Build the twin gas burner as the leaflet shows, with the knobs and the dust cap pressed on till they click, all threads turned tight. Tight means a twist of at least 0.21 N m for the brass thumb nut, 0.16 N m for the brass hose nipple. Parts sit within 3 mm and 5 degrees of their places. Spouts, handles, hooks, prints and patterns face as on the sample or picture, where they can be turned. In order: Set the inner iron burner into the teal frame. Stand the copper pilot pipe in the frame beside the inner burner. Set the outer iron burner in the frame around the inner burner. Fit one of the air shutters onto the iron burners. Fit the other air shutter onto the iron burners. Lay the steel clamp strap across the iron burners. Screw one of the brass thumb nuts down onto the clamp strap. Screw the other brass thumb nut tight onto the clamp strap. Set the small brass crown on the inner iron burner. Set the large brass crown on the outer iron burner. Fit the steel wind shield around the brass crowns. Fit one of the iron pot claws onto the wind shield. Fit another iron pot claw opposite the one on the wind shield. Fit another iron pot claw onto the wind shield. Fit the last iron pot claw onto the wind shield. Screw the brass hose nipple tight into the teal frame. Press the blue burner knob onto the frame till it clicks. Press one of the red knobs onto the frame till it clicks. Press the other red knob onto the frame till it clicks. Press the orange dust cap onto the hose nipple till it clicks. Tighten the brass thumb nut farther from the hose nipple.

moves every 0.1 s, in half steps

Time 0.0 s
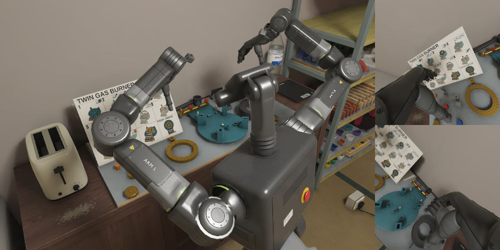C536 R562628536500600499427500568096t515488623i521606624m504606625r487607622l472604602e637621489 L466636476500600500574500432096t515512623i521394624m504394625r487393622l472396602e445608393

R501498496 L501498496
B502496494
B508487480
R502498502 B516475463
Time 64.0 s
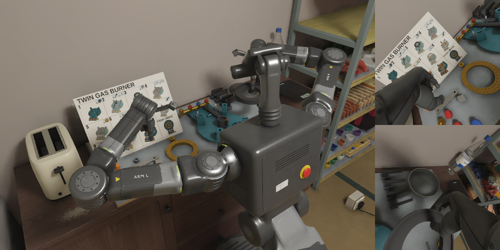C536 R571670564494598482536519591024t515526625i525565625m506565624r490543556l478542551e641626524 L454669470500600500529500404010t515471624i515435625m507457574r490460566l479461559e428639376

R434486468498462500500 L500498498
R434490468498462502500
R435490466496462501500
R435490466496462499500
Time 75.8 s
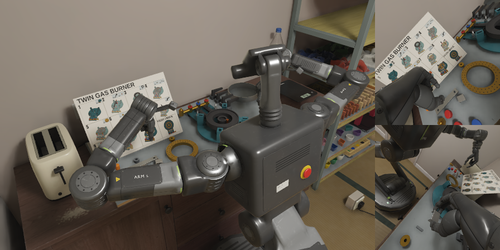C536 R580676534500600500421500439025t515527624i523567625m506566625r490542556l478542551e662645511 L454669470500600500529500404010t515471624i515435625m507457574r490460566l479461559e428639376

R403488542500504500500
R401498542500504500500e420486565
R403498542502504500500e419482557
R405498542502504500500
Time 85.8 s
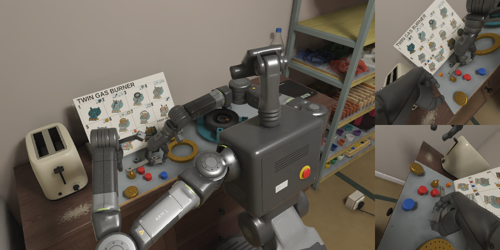C536 R459703469500600500402500481025t515528624i524568626m506569625r490540564l479540558e549650518 L432669430500600500529500404010t515471624i515435625m507457574r490460566l479461559e451653337

R502468500i499491498m500493498r500500497
R502462500r500500497l501500498
R502464500i499492498r500500497l500500498
R502476500t502514496r500500497l500500498
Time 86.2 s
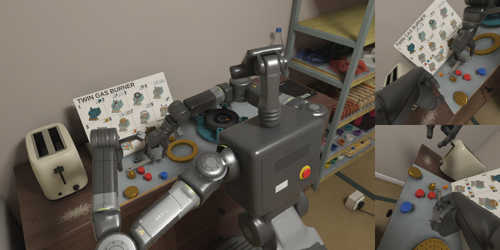C536 R459696469500600500402500481025t515528624i524567625m506568625r490540561l479540555e549647518 L432669430500600500529500404010t515471624i515435625m507457574r490460566l479461559e451653337

hold
Rr500501497l500501498
hold
hold
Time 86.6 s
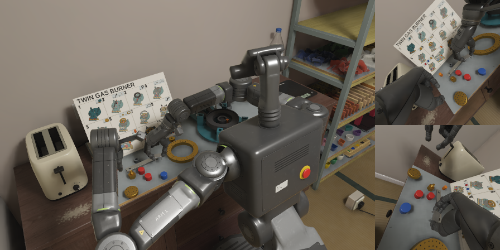C536 R459695470500600500402500481025t515528624i524567625m506568625r490541557l479541552e549646518 L432669430500600500529500404010t515471624i515435625m507457574r490460566l479461559e451653337

R504478499r499501499l500501499
R506456503
R512430514500498500500
R521420528500496500500r500502499l500500499e520448512
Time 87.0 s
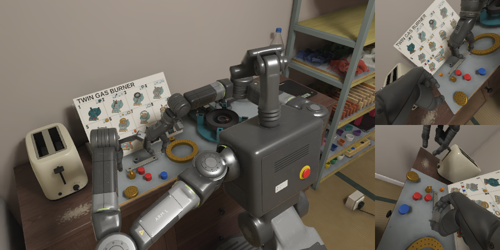C536 R459688471500600500402500480025t515528624i524567625m506568625r490542557l478542552e550643518 L431669430500600500529500404010t515471624i515435625m507457574r490460566l479461559e451653337

R536426551500494500500e542452526
R549446569500492500500e559474537
R558470585500490500500e571502545
R559490590500490500500e574516543
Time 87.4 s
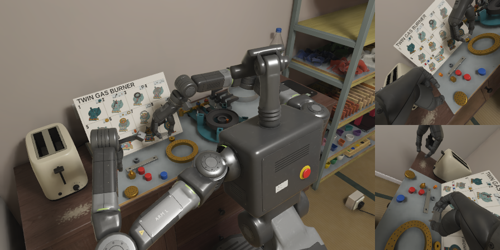C536 R468676484500600500403500475025t515528624i524567625m506568625r490543556l478541551e561637526 L432669430500600500529500404010t515471624i515435625m507457574r490460566l479461559e451653337

R559498592500490500500e571518537
R559498590500490500500 L502496500
R559498590500490500500
R559498590500490498500
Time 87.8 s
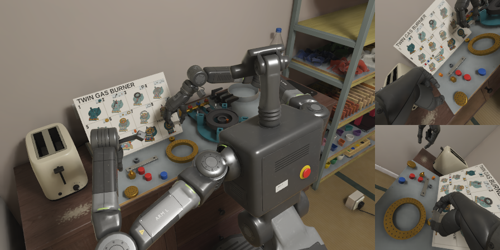C536 R480676503499600500405499468025t515528624i524567625m506568625r490543556l478541551e577641533 L432669430500600500529500404010t515471624i515435625m507457574r490460566l479461559e451653337

R557498591500488498500
R555498593500488500500
R550500596500488500500e543512510
R548498598500486500500e533506506
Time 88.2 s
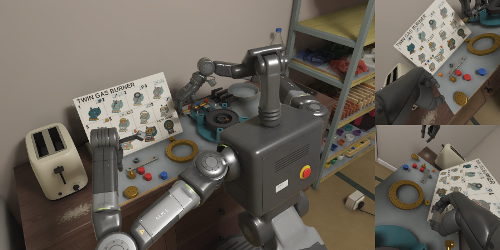C536 R491676522500600500408500460025t515528624i524567625m506568625r490543556l478541551e588645536 L432669430500600500529500404010t515471624i515435625m507457574r490460566l479461559e451653337

R546498597500486500500
R544498599500486500500
R542504599500486498500
R540510596502486498500
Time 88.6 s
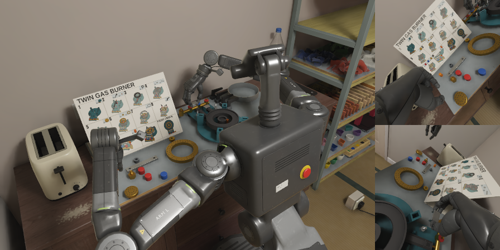C536 R499676543500600499413500451025t515528624i524567625m506568625r490543556l478541551e590647536 L432669430500600500529500404010t515471624i515435625m507457574r490460566l479461559e451653337

R533536579502488500500
R524558559500490500500
R516564533e496524499
R508548514
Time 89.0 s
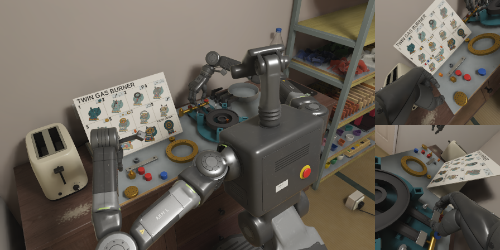C536 R504687556500600499416500445025t515528624i524567625m506568625r490543556l478541551e589651536 L432669430500600500529500404010t515471624i515435625m507457574r490460566l479461559e451653337

R504526501502500500500
hold
hold
hold
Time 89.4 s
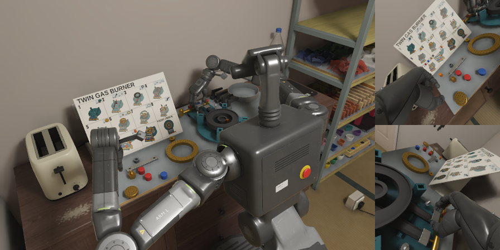C536 R505690556500600500416500445025t515528624i524567625m506568625r490543556l478541551e589653536 L432669430500600500529500404010t515471624i515435625m507457574r490460566l479461559e451653337

R502506500
R502514500500502500500
R502518498
R502516498
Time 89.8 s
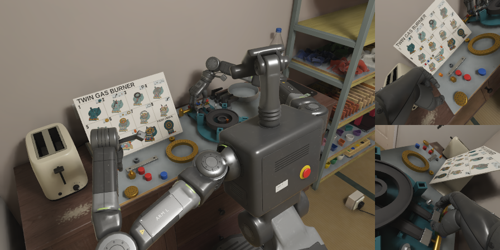C536 R505693556500600500416500446025t515528624i524567625m506568625r490543556l478541551e590654536 L432669430500600500529500404010t515471624i515435625m507457574r490460566l479461559e451653337

R502516498
R502516498
R502510498
hold
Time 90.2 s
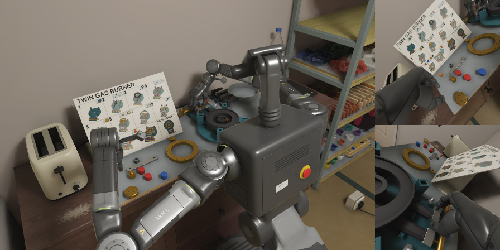C536 R505696556500600500416500446025t515528624i524567625m506568625r490543556l478541551e590656536 L432669430500600500529500404010t515471624i515435625m507457574r490460566l479461559e451653337

hold
R502502500500502500500t500507498i499496499m500497499
Rt500501500i500500501m500500501
Rt500499500i500501500m500501500
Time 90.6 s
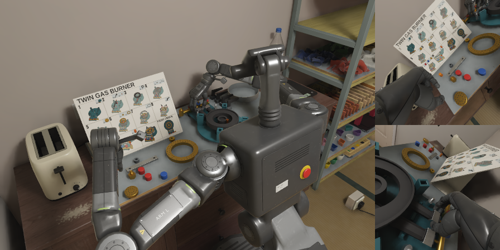C536 R505696556500600500415500447027t515526624i524568626m506569626r490543556l478541551e590656536 L432669430500600500529500404010t515471624i515435625m507457574r490460566l479461559e451653337

R502498500t500499500i500502500m500502500
R502486500t500498500m500502500
R502472498i500502500m500502500
R502462498t500498500
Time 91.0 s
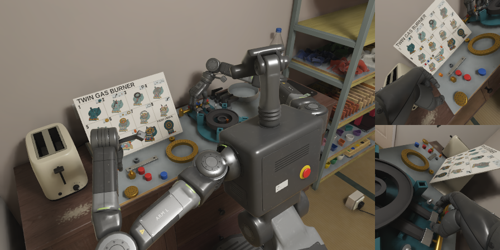C536 R504693556500600500415500447031t515524624i524570626m507571625r490543556l478541551e590655536 L432669430500600500529500404010t515471624i515435625m507457574r490460566l479461559e451653337

R504464499500498500500t500498500r500499502l500499501
R502476500r500498506l501498505
Rr500499504l500499504
Rr500498506l501499506
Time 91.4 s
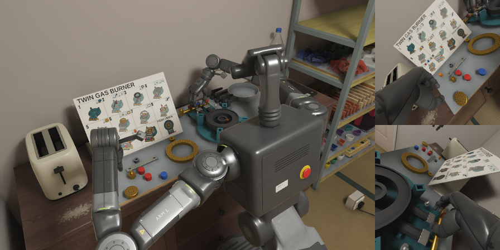C536 R504689556500600500416500446033t515523624i524571626m507571625r490542561l478540555e589653536 L432669430500600500529500404010t515471624i515435625m507457574r490460566l479461559e451653337

Rr500499505
R504498499l501499504
Rr500500502 Lt500502500i500498501m499500501
Rl500500501 Lt500510502i500488502m499499512
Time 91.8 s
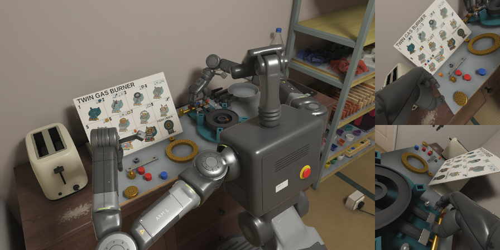C536 R505689556500600500416500446033t515523624i524571626m507571625r490540566l479539560e590653536 L432669430500600500529500404012t515472625i515433626m506457575r490460566l479461559e451653337

Lt500524502i502476502m498488532
Lt500534499i505468499m498460546
Lt500530497i505474497m500442535
Li507485497m502455515
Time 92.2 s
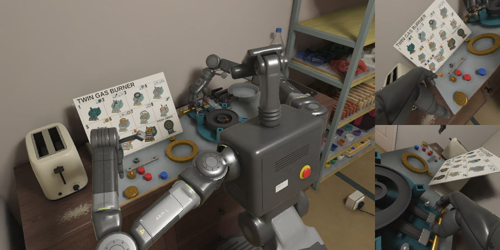C536 R505689556500600500416500446033t515523624i524571626m507571625r490540566l479539560e590653536 L432669430500600500529500404089t515508624i520398625m505409626r490460566l479461559e451653337

Lm502474501
hold
Lm500496500
R502490498 L504500503t500491501i500507501m500508500
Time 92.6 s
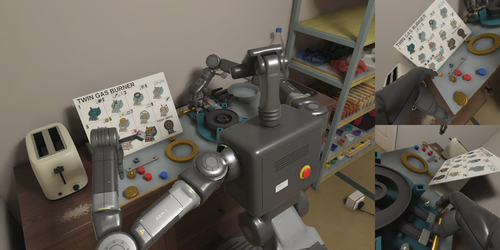C536 R505689556500600500416500446033t515523624i524571626m507571625r490540566l479539560e590653536 L432669430500600500529500404096t515511623i524395624m506394625r490460566l479461559e451653337

R506474499500502500500 L504504511500498500500t500485501i500513501m500513500
R522458500500512502500e532478506 L507506517500496500500t500485501i500514500m500512500
R553454501500530502500 L508508522500496500500t500488500i500511500m500512500
R583458500500546500500 L512512526500496500500t500487500i500512500m500512500
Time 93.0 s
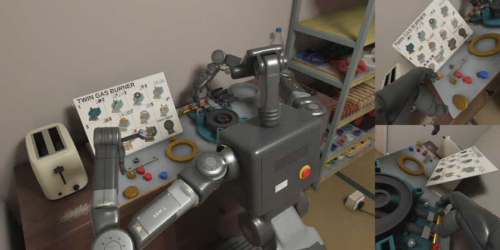C536 R511682557500600500409500458033t515523624i524571626m507571625r490540566l479539560e597649537 L432671434500600500532500405066t515493624i524412625m506411625r490460566l479461559e449652339

R600472499500556500500 L514516535500494500500t500486500i500513500m500512500
R606480500500562500500 L513520543500492502500t500488500i500512500m500512500
R606484500500562500500 L510522546500490502500t500490500i500512500m500512500
R606484498500562500500e622482463 L512522547500490500500t500491500i500511500m500512500
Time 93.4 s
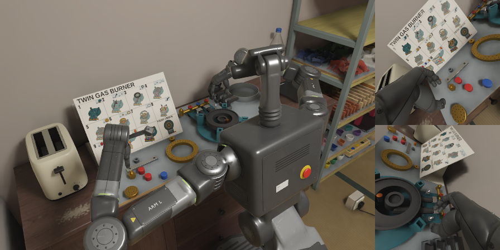C536 R532678557500600501400500500033t515523624i524571626m507571625r490540566l479539560e624648534 L434676443500600500537500407035t515478624i524429625m506427625r490460566l479461559e445649344

R606484498498562500500 L514522547500490500500t500498500i500505500m500505500
R606484498498562500500 L514522547502490500500t500497500i500503500m500505500
R606484500498562500500 L512524547502492500500i500502500m500501500
R604486500500562500500 L512522547500492500500t501493498i499504499m500503499r500499498l500499499
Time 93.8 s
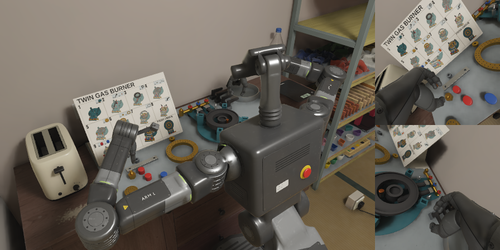C536 R554675557500600500410500544033t515523624i524571626m507571625r490540566l479539560e646645525 L437681453500600500543500410026t515474624i524434625m506433625r490460566l478461559e438647352

R604486500500562500500 L512524547500490500500t500499500i500501500m501500500r500499500l501500500
R606484500500562500500 L510524548500490500500t500500501i500499500m500501500r500500501
R604482500498562500500 L510524546500492500500t500501501l500500501
R602484500498562500500 L511524543500492502500
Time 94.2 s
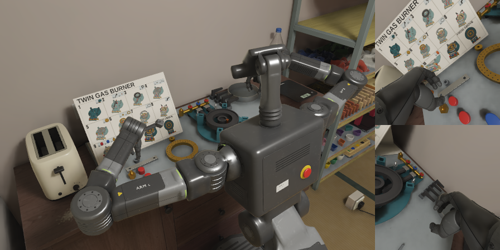C536 R576672557499600500438500579033t515523624i524571626m507571625r490540566l479539560e661645512 L439686463501600500549499413024t515473625i524434625m506434625r490460566l479461560e433645363

R602486500498560500500 L511528543500492502500
R589486499500554498500 L508526536502492500500
R569490500500542498500 L506524523
R541492499500526500500 L502522513
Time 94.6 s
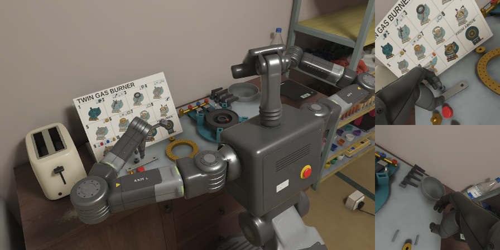C536 R593670558499600500469500595033t515523624i524571626m507571625r490540566l479539560e669645503 L441692469500600500552500415023t515472625i524434625m506434625r490460566l478461560e429646372

R516496499 L501522506e498496512
L500516502500498500500
R500498500 L500506502
L500500500
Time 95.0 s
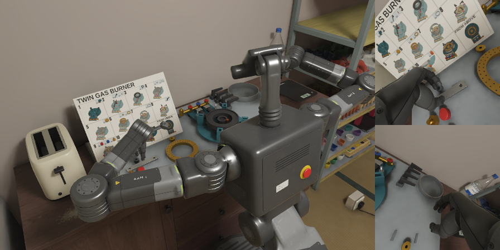C536 R594670558499600500471500596033t515523624i524571626m507571625r490540566l479539560e670645502 L440695470500600500553500415023t515472625i524434625m506434625r490460566l478461560e429645373

hold
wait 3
R498500498 L498500498
R496500497 L496500497
hold
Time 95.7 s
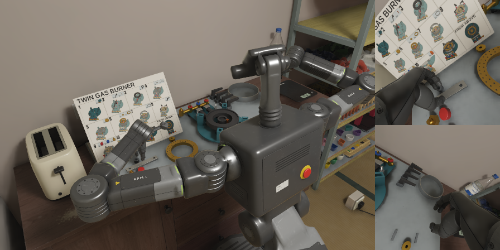C536 R594670557499600500471500596033t515523624i524571626m507571625r490540566l479539560e670645502 L440695470500600500553500415023t515472625i524434625m506434625r490460566l478461560e429645373

hold
R500498500 L500498500
hold
L500504500
L500516500
L500528500
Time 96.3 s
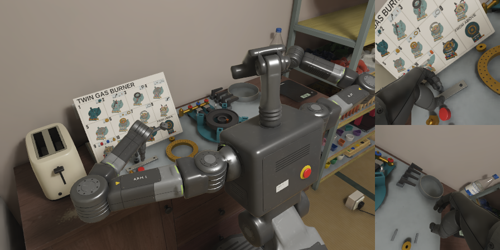C536 R594670558499600500471500596033t515523624i524571626m507571625r490540566l479539560e670645502 L440696470500600500553500415023t515472625i524434625m506434625r490460566l478461560e429646373

L500532500
L502528500
L502524500
L502520500
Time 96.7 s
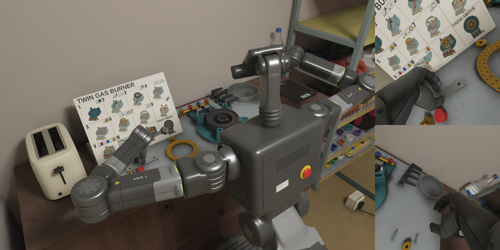C536 R594670557499600500471500596033t515523624i524571626m507571625r490540566l479539560e670645502 L440701471499600501553501415023t515472625i524434625m506436623r490460566l478461560e429647374

L500518500m501498502
L500516502
L497516504
L500508502t500503500i500497500m501490506
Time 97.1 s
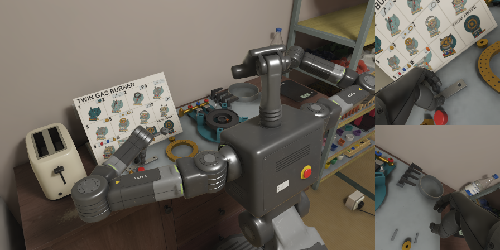C536 R594670557499600500471500596033t515523624i524571626m507571625r490540566l479539560e670645502 L439702472499600501553502415021t515472625i524434625m506440621r490460566l478461560e428647375

L500490500m501487507
L500474498i500498500m501485507
L500462500m501486505
L500462500m500498500
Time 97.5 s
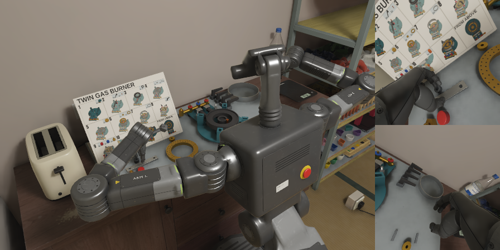C536 R594670558499600500471500596033t515523624i524571626m507571625r490540566l479539560e670645502 L439698472500600500553500415032t515475625i524431625m507426628r490460566l478461560e428646375

L500478500m500505498
hold
Lm500504498
hold
Lt500497500i500502500m500503500
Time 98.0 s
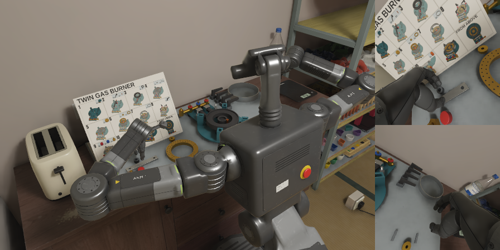C536 R594670558499600500471500596033t515523624i524571626m507571625r490540566l479539560e670645502 L439695472500600500553500415029t515475625i524431625m507431625r490460566l478461560e428646375

Lt500496499i500501500m500502500r500500499
Lt500492498i500503499m499504499r500500498l501500498
Lt500499500i500501500m500501500r500500499l501500500
Lr500500501
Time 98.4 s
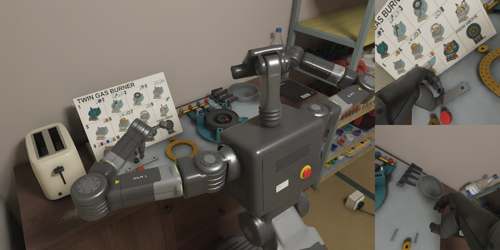C536 R594670558499600500471500596033t515523624i524571626m507571625r490540566l479539560e670645502 L439695472500600500553500415022t515471624i524433625m507434625r490460566l479461559e428646375

Lt500503501r500500501l500500501
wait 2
L503510494
L506524491
L506532489
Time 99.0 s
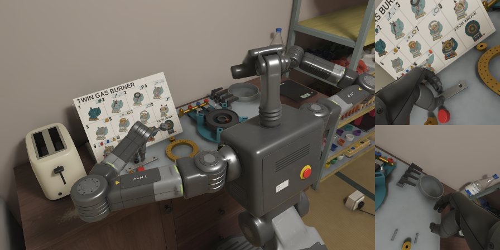C536 R594670558499600500471500596033t515523624i524571626m507571625r490540566l479539560e670645502 L440698471500600500553500415024t515472624i524433625m507434625r490460566l479461560e429646374

L504530490
L503526492
L501522496
L500522498
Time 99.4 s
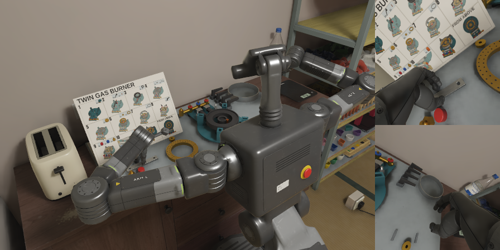C536 R594670557499600500471500596033t515523624i524571626m507571625r490540566l479539560e670645502 L440701470499600502553502415023t515472624i524433625m507435623r490460566l479461560e429647373

L498520502496500497500m500499502
L495518503
L495514505t500503500i500498500m500493504
L498500502m500490505
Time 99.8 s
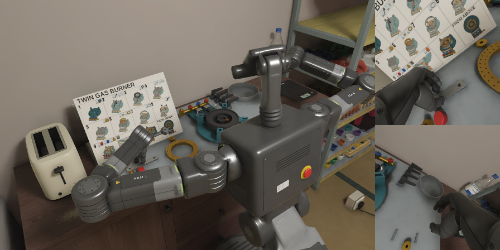C536 R594670557499600500471500596033t515523624i524571626m507571625r490540566l479539560e670645502 L439702472499600501553501415023t515474624i524432625m506439621r490460566l479461560e428647375

L498482500m500487506
L496466499m500486506
L498460500m500494502
L500470500m500503499
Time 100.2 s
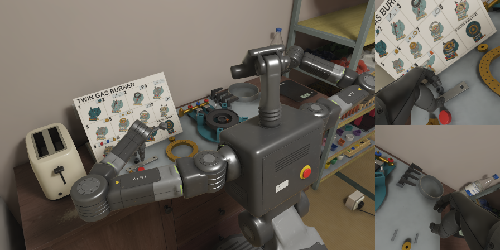C536 R594670558499600500471500596033t515523624i524571626m507571625r490540566l479539560e670645502 L439696471500600500553500415031t515475624i524431625m506426628r490460566l479461560e428646374

Lm500505498
hold
hold
L500490498
L500482498
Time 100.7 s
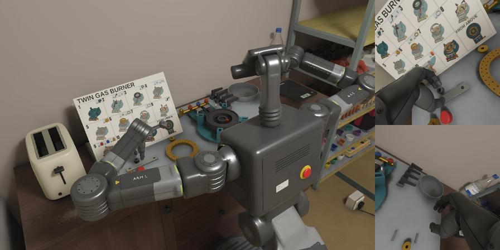C536 R594670558499600500471500596033t515523624i524571626m507571625r490540566l479539560e670645502 L439694471500600500553500415029t515475624i524431625m506431626r490460566l479461560e428646375

L500484500
L500492500
hold
hold
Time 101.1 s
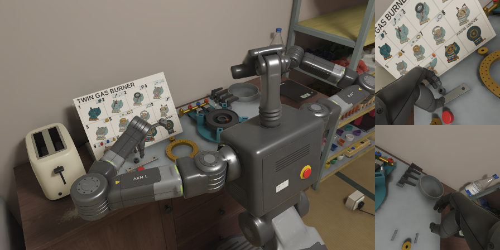C536 R594670558499600500471500596033t515523624i524571626m507571625r490540566l479539560e670645502 L439692472500600500553500415029t515475624i524431625m506431626r490460566l479461560e428645375

hold
Lt500501500i500498501m500501499
Lt500509501i499489502m500509494
Lt500522502i496476502m499522477
Lt500530499i494470498m500522462
Lt500527497i494477496m500512463
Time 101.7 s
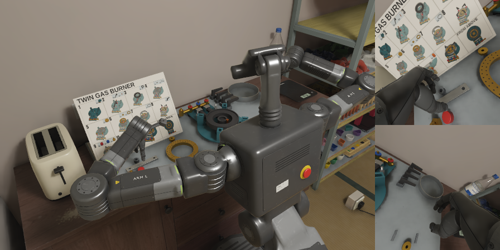C536 R594670558499600500471500596033t515523624i524571626m507571625r490540566l479539560e670645502 L439692472500600500553500415051t515496626i520407627m505453600r490460566l479461560e428645375

Li495488496m501502477
Lm501501489
Lm500501494
Lm500501497
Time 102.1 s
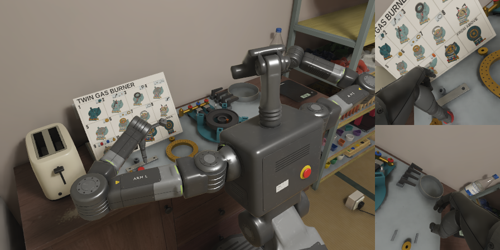C536 R594670558499600500471500596033t515523624i524571626m507571625r490540566l479539560e670645502 L439692472500600500553500415072t515512623i515395623m506456576r490460566l479461560e428645375

L500500498t501495501i500512502
Lt501490502i500517499
L500502498t500488501i500517494
L500502498t500489499i500513486
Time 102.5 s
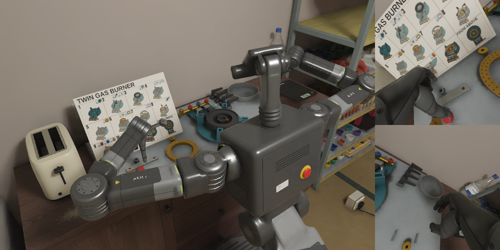C536 R594670558499600500471500596033t515523624i524571626m507571625r490540566l479539560e670645502 L439693471500600500553500415053t515503625i515413622m506456574r490460566l479461560e428646375

L501502496t500490493i501511485
L501502496t500489486i501510490
L500502498t500489484i501510496
L500502498t501489489i501505500
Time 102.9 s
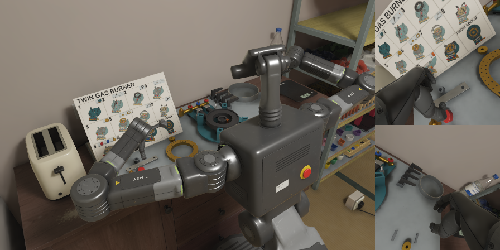C536 R594670558499600500471500596033t515523624i524571626m507571625r490540566l479539560e670645502 L439693471500600500553500415030t516487612i517427607m506456574r490460566l479461560e429646374

L500502498t501488495i500504500
L502502498t499500500i500502500
L502502498t500499499i501505499m500500498r500500498l500500498
L500502498t500499499i500501500m501500500r499500500l501500500
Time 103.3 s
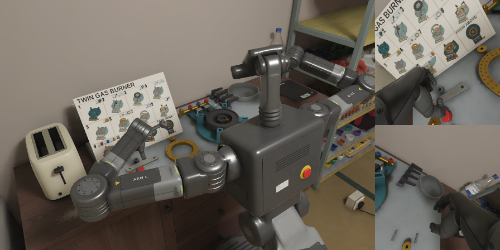C536 R594670558499600500471500596033t515523624i524571626m507571625r490540566l479539560e670645502 L440694471500600500553500415022t516481607i517432607m506456574r490460566l479461559e429646374

L501502496t501496499i500499500m500500501r500500501l500500501
L501504496t501496500m500500501r500500501l500500501
L502504498t500499500i500501500
L500504498t500499500i500499500
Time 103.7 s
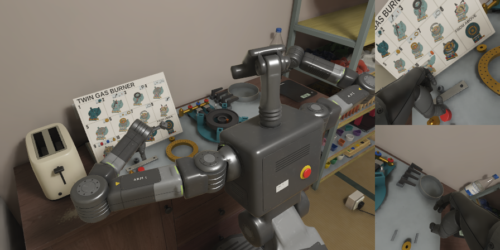C536 R594670558499600500471500596033t515523624i524571626m507571625r490540566l479539560e670645502 L440695470500600500553500415017t517476606i517432607m506456574r490460566l479461560e429646374

L500504498t500499500i500499500
L501506496
L503506496e500494498
L500506498
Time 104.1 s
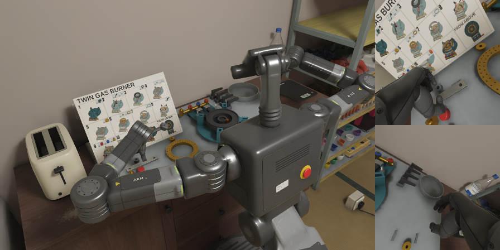C536 R594670558499600500471500596033t515523624i524571626m507571625r490540566l479539560e670645502 L440697470500600500553500415017t517475606i517431607m506456574r490460566l479461560e429646373

L500504498
L500504498
L501504496
L500506498
